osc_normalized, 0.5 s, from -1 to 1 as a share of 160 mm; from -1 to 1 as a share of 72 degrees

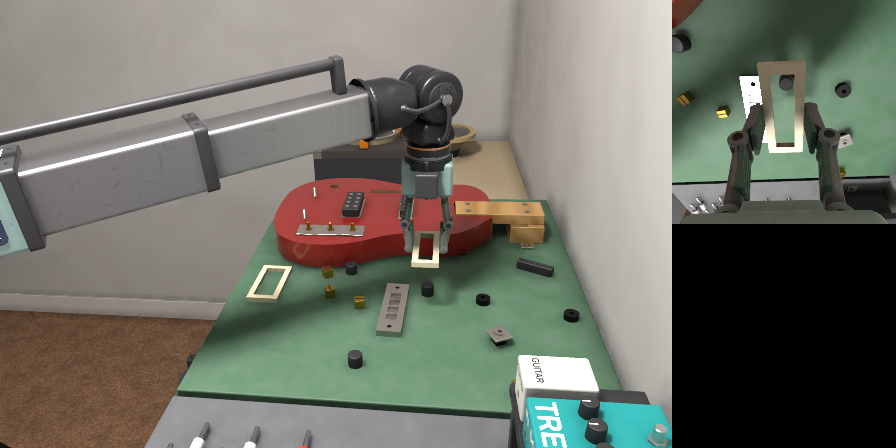R 491 -698 98, 0 0 -100, -1 -100 0, 38. Base. Camera -322 -708 526, 88 16 -44, 16 -99 -5

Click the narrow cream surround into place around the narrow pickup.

[0.707, 0.128, 0.082, -0.002, 0.004, 0.004, 1.00, 0.000, 0.000, 0.000]
